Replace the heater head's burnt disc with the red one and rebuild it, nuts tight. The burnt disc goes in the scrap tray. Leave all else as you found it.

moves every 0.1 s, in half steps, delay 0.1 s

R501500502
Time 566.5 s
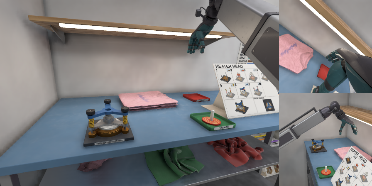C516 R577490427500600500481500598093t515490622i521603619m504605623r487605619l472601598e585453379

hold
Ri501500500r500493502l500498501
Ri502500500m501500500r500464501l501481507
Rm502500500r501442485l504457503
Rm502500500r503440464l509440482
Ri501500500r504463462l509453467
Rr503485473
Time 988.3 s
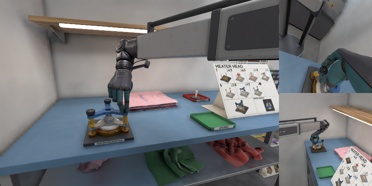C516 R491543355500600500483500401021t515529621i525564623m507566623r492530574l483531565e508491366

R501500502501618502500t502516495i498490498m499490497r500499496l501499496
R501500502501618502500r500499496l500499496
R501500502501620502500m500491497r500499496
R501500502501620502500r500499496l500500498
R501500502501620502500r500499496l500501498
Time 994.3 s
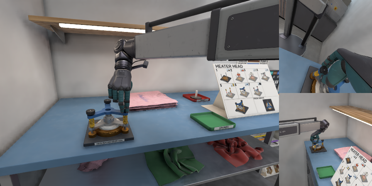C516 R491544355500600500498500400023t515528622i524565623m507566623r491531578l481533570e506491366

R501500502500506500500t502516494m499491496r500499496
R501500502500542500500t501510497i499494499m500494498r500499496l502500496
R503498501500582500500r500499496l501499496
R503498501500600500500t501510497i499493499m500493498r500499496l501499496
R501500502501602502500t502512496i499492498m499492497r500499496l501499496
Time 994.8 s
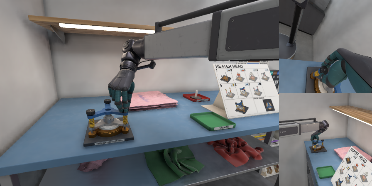C516 R491544355501600500458500409021t515529621i524564623m507566623r491529573l483531563e514492364

R500500500501604502500t502514496i499491498m499491497r500499496l501500496
R501500502501604502500t502515495i498491498m499491496r500499496
R501500502501604502500t502517495i498491498m500490497r500499496l500500498
R501500502501604502500i498490498r500500496l500500498
R501500504501602502500
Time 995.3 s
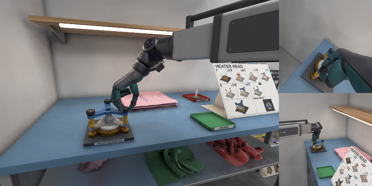C516 R491544355501600499401501483020t515529621i524564623m506565623r492528567l483531558e533491348

R500500504503602501500
R501500504502604499500r500501497
R501500504502604499500
R501500504502602499500
R501500504503596501500
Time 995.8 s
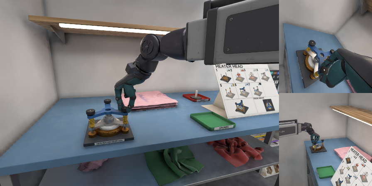C516 R490544355500600499430501571020t515528622i524563623m507564623r492529565l483531556e533491325

R501500504503562501500
Rt502516494i499493498m499492496
hold
Rt503515495i499495499m499493497
Rt504520493i498492498m499491497
Rt505527489i497488497m499487495
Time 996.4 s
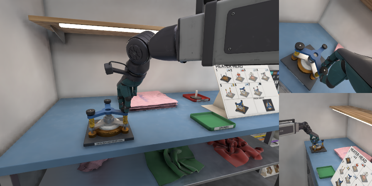C516 R490544355500600500460500591020t514528622i524562623m506564622r492529565l483531556e526491317

R504498505500506500500t505528488i497487496
R504500505498532501500t505529488i498485496m500485494
R506500504497560499500t504529488m500486494
R504498505499574498500
R503498503499578498500t503526490i497487497m499487495
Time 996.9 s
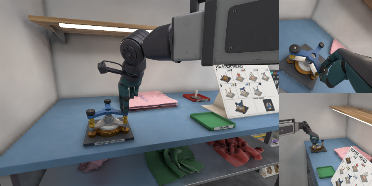C516 R491544355499600499481500598019t516529622i525562623m506564623r492529565l483531556e521491316

R503500503500580500500t504529488i497487496m499486494
R503500503500578500500
R503498503499578498500
R503498503497578499500
R503500503497578499500
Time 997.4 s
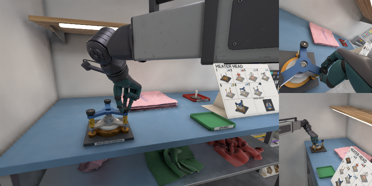C516 R491544355499600500552500585019t514528622i525561623m506564623r492529565l483531556e502491318

R503498503497578499500t507530487
R504498500497578499500
R504498500497572499500t510529487m499484493
R504498500497546499500
hold
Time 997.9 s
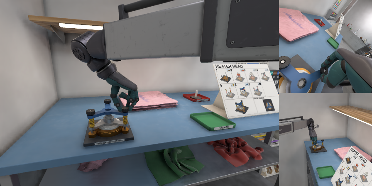C516 R491544356500600501595500531018t510529621i525560622m507565623r492529565l483531556e488491331

Rt513530487
hold
Rt510523492i497492498m499487495
R502498499498498501500t503508498i499497499m500496498r500500499
Rt499500500i501500500m500501500r500500499
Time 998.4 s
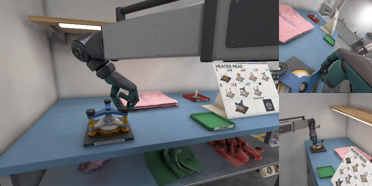C516 R491544356500600500597500524018t511529621i524560622m507565623r492529565l483531556e487491333

R502500499498498501500t500499500i501500500r499500500
R502500499i500501500m499501500r499500500
Rt501500500m500501500r500500499
R501500502501492502500t500498499i499503500m500503500r500500499
R501498502501458502500t502494499i499508500m500506500r500500503l500500503
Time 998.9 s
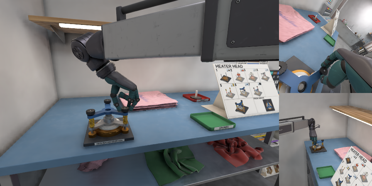C516 R491544356500600500597500526023t510526622i525562623m507567623r492528565l483531556e487491333

R501496502500420500500t503496500i499511500m499505500r500501506l500500508
R502496499500400500500t504498500i499507500m499502499l500500506
R502498499500396500500t503501500l499501509
R501500502501396502500t502501501r500501503
R501500502501396502500r500501503
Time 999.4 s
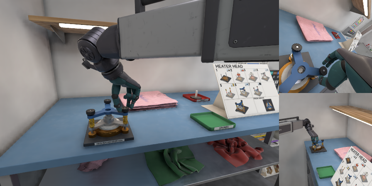C516 R491543355500600499558500581035t514522621i524572623m506572623r492529571l482531564e500491320

R503502501501396502500t501501500r500501503
R504504500501404502500r499501503l501501502
R504502500501440504500t500501500r499501503l501501502
R503498503501476504500l500501502
Rr500500501
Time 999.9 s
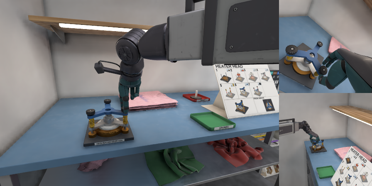C516 R491544355501600499480501598033t515523622i524572623m506572622r491531577l482532569e521491316

hold
Rt500502500i500501500l501500501
Rt500505500i500497500m500496500
Rt500505500
Rt500505500
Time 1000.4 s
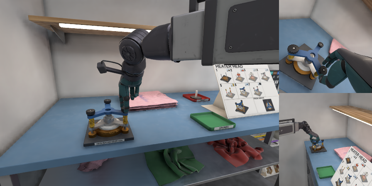C516 R491544355500600500477500597029t515526622i524571623m506570622r491531578l482532570e522491316

Rt500499500i500497501m500496501
hold
Ri500495500m500496500
Ri500493499m500494500
Ri500492499m500494500
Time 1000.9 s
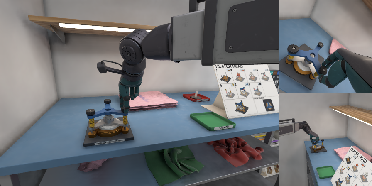C516 R491544355500600500477500597024t515526622i524566623m506565623r491531578l482532570e522491316

Rt501507498i500495499m500497498
Rt502518495i498491498m500493496r500499496l501500497
Rt503527490i497486497m499488494l501499496
R503500501500506500500t502521493i498488497m499491496r500499496l502499496
R503500501500534500500t502519493r500499496l502500496
R501500502500562500500r500499496l502500496
